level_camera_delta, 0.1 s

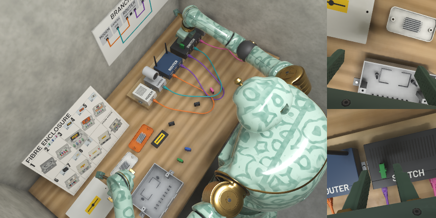R -37 1151 969, -28 94 21, 58 -1 81, 37. L -300 1145 230, -22 96 16, 58 0 81, 110. Base. Camera 1303, -10 89 44, 99 11 0

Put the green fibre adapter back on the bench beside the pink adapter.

R500504500500500500500 L500500500 B500500500
